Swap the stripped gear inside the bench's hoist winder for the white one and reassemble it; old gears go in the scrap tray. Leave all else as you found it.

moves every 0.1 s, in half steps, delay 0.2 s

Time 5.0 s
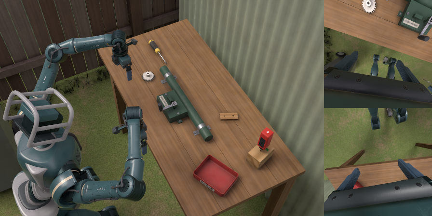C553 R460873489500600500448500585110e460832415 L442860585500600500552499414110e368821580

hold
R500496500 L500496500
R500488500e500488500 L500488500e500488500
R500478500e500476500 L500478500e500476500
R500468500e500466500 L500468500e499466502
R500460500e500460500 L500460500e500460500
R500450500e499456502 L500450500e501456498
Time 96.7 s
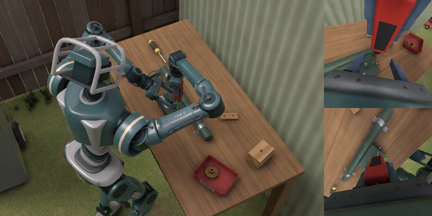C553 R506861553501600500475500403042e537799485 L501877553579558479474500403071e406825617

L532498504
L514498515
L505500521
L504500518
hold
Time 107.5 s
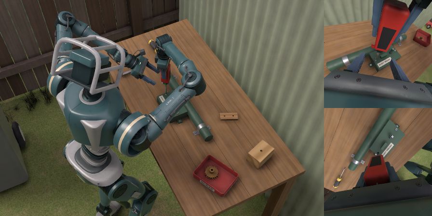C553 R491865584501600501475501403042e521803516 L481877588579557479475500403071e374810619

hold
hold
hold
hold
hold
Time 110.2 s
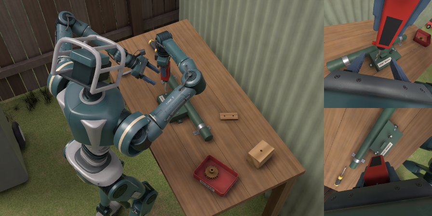C553 R491861584500600500475500403042e521801515 L481877588579557479475500403071e374810619

hold
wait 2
L527500490
L555500483
L562502481
L550500480
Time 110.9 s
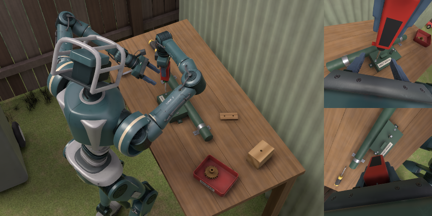C553 R491861584500600500475500403042e521801515 L483877587579557479475500403071e376810620

L525498479
L504498481
L494500481
L495500484
L497500488
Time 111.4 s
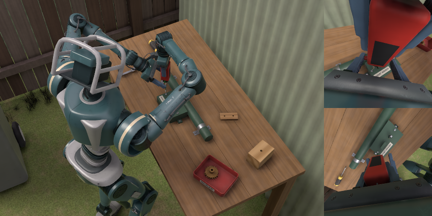C553 R491861584500600500475500403042e521801515 L493877582579558479475500403072e387815621

R500498500501500498500 L496500499
L484500511
L468500523
L444500528
L432500524
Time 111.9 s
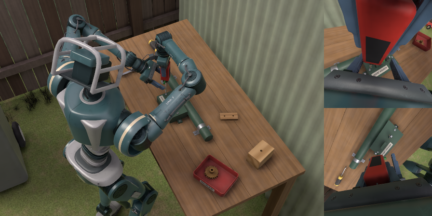C553 R491861584500600500475500403042e521801515 L491877581579557479475500403071e385816621

L455500514
L485500504
hold
L502500501502500501500
L500500500
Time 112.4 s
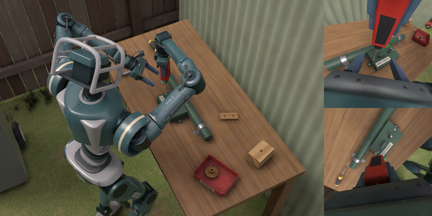C553 R491861584500600500475500403042e521801515 L480877586579557479475500403071e373813620

hold
L498502503499500502470
R500494500 L485510524498494509500
R501490498 L473518547498486519500
R510484490500498500500 L467520555498482526500
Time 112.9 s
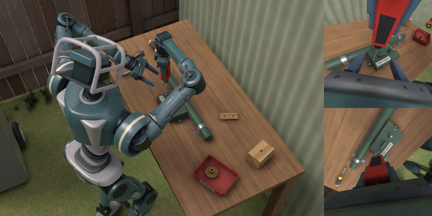C553 R491861584500600500475500403042e521801515 L480877586579558479475500403066e373812620

R523482479500494500500 L467520555500480527500e520430480
R529482474500494500500e516488472 L465520557499480529500e505462486
R542484467500490500500e524488461 L458524563498476533500e492488494
R561488451500484500500 L448530576496472539500e483512502
R578490436499480502500 L441532586495468546500e481532508
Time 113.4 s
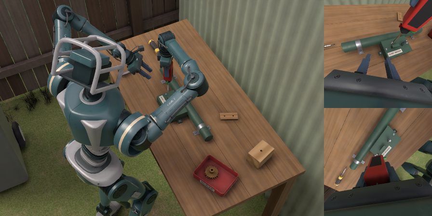C553 R495858580500600501478501402042e524799511 L471882600567574490491495401041e375797616

R584492430499478502500 L439532589494466548500e487538510
R584492430498478499500 L438532591497466548500e502538511
R584492430498478499500 L436534590497466548500e513538512
R584494430500478500500 L443536580498468543500e520540513
R582494434500478500500 L456538562498476533500e522542511
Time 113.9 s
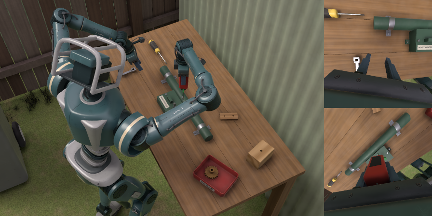C553 R515856564500600500496500400042e535800491 L456891623533594501523494403041e371804618

R583494432498478499500 L472540541499484522500e516544509
R583492432498478499500 L487538518e510542507
R583492432500476500500 L498530503e502530504
R581492431500478500500 Le502510501
R583492432500478500500 L500502500
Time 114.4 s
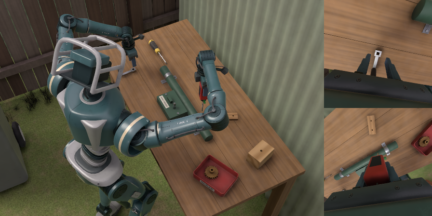C553 R538854546500600500517500401042e541803470 L445901637506600503542500409041e375816620

R583494432500478500500
R582494434500478500500
R583492432498476499500
R583492432498476499500
R582492434500478500500
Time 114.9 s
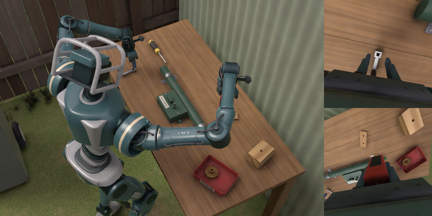C553 R561853527500600501537501407042e541808455 L445903637507600503542500409041e375817621

R583494432500478500500
R583494432500478500500e497498488
R582494434501478498500
R582494434500478497500
R574500440498480499500
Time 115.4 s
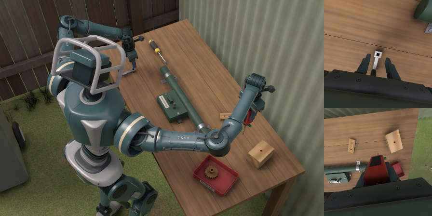C553 R584852508499600500556501417042e540810448 L446903637507600503542500409041e375817621

R559510454500484500500
R539518471500488497500
R516522489
R501518498
hold
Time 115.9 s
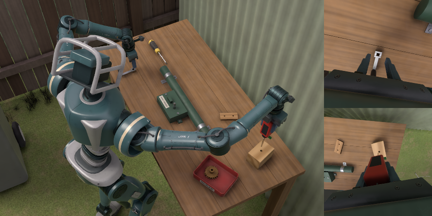C553 R601854494500600501569500427042e541811450 L446903637507600503542500409041e375817621

hold
hold
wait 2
R500496503
hold
R499496502
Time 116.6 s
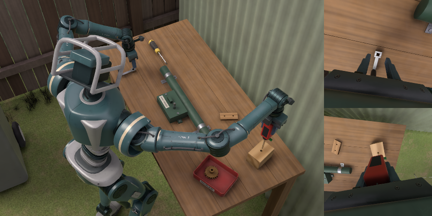C553 R602856493501600500569500428042e541812450 L446903637507600503542500409041e375817621

hold
hold
R498506496500502503500 L501524498
R498518493 L500546497499500502500
R499532494 L500552497
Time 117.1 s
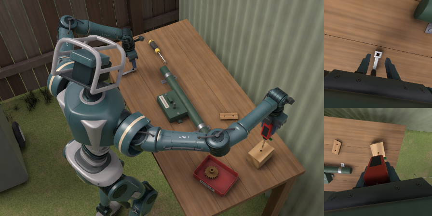C553 R602856494501600500569500428042e541812450 L446903637507600503542500409041e375817621

R498542499 L501542498
R500550500 L500530500
R500554500 L499520502
R500546500
R500536500 L500502500
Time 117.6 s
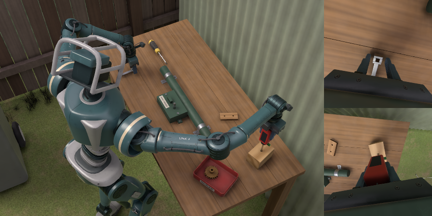C553 R602867493500600500568501427042e541816449 L446915637506600503542500409041e379822621

R500524500
R500514500
R500506500
hold
hold
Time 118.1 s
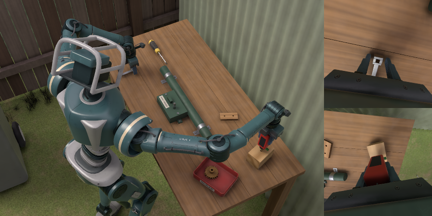C553 R602876493499600500568501427042e541819448 L446915637506600503542500409041e379823621

R499498502500500500518 L500500500500500500460
L500500500500500500460
R500500500 L500500500500500500461
hold
hold
hold
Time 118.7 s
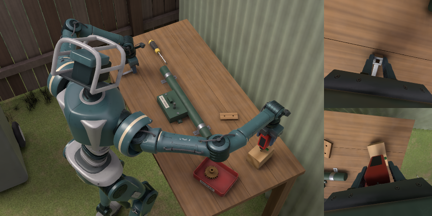C553 R602875493499600500568501427060e541819448 L446915637506600503542500409024e379823621

R498490499 L500492500
R498472499 L500478500
R500452500 L508464489
R500436500 L523458465
R500424500e498466509 L542460444500500503500
R500414500 L554466428
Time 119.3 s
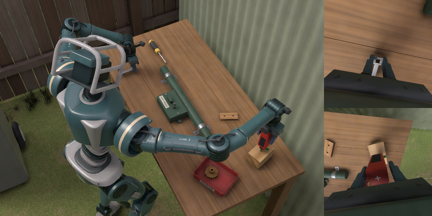C553 R601870493499600500568501427060e541817448 L446911636506600503542500409024e378821621

R500404500 L561470418
R500396500 L563474415498500503500e565480493
R500418500 L562474416e573480489
R500460500 L562474416e574480485
L563476415499500502500
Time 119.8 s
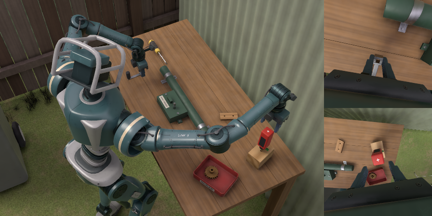C553 R601846493499600501568501427060e541808452 L461902617504600502542500409024e390816620

L563474415
R500502500 L562474416499500502500
L562474416499500502500
L562476416499500502500
L562476416499500502500
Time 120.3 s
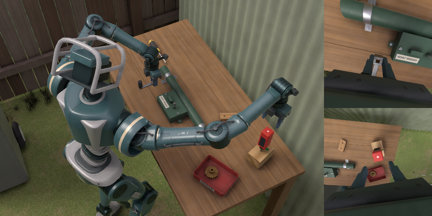C553 R601840493499600500568501427060e540806454 L478895594503600502542500409024e411812615

L562476416499500502500e575490449
L562478416498500503500
L556486425
L545500439
L530514460
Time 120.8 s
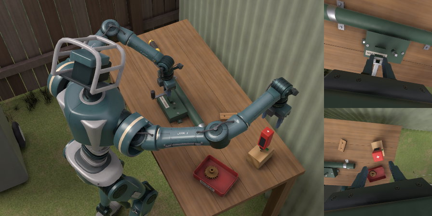C553 R601841493499600500568501427060e540806454 L495889571500600501542501409024e431810602

L513522482
L504520498
hold
hold
hold
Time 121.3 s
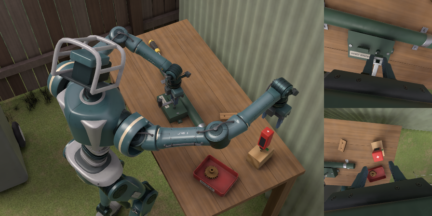C553 R601840493499600500568501427060e540806454 L502892562500600500542500409024e439814595

hold
hold
R501502498
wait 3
L500502500
L502506501499498502500
L502510501
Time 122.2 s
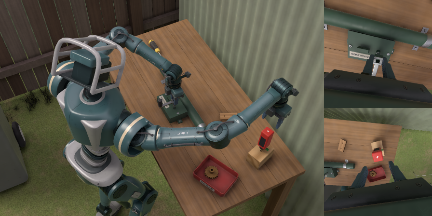C553 R602841493499600500568501427060e540806454 L502892562500600500542500409024e439814595

L501510498
L501510498
L500510500
L500510500
L500510500
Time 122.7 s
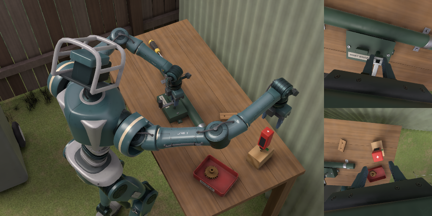C553 R602841493499600500568501427060e540806454 L503895562500600500543500410024e440815595

L500510500
L500510500
L500510500
L500510500
L500506500
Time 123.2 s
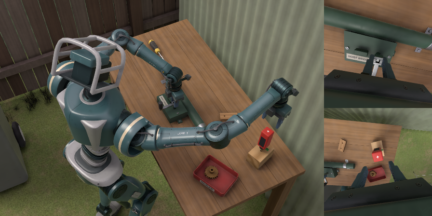C553 R602841493499600500568501427060e540806454 L503898562500600500543500410024e440817595

L500502500
hold
hold
L500500500500500500520
hold
hold
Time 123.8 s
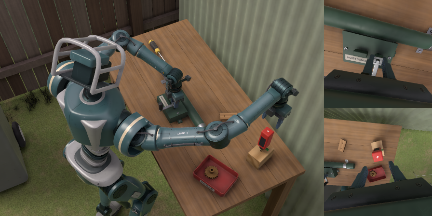C553 R602841493499600500568501427060e540806454 L503899562500600500543500410024e440818595

hold
hold
hold
L500490500
L500474500
L500454500
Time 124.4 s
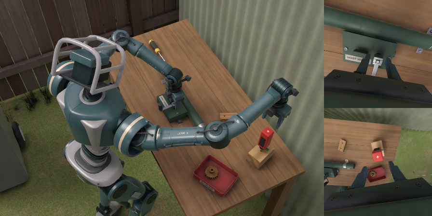C553 R602841493499600500568501427060e540806454 L503899562500600500543500410044e440818595

L498436499
L498422499
L500414500e490448497
L500406500
L500398500502500501500
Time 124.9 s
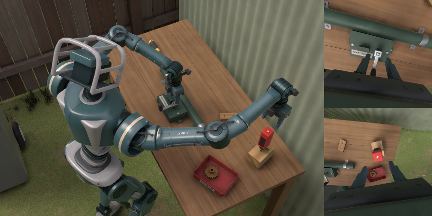C553 R602841493499600500568501427060e540806454 L503885562500600500543500410044e438811595

L498418499
L500460500
hold
hold
hold
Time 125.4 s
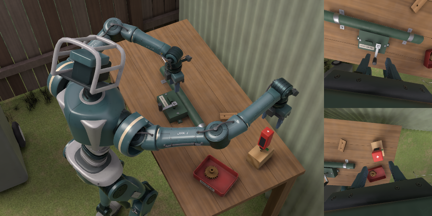C553 R601841493499600500568501427060e540806454 L503864562500600500543501410044e436800594

hold
hold
hold
hold
hold
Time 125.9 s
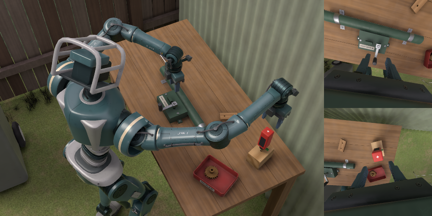C553 R602841493499600500568501427060e540806454 L503864562499600500543501410044e436800594

hold
hold
hold
hold
hold
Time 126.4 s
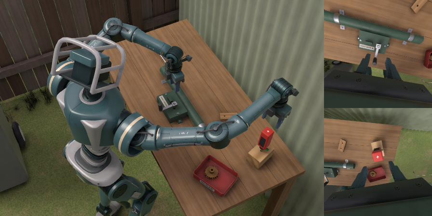C553 R602841493499600500568501427060e540806454 L503864562499600500543501410044e436800594

done
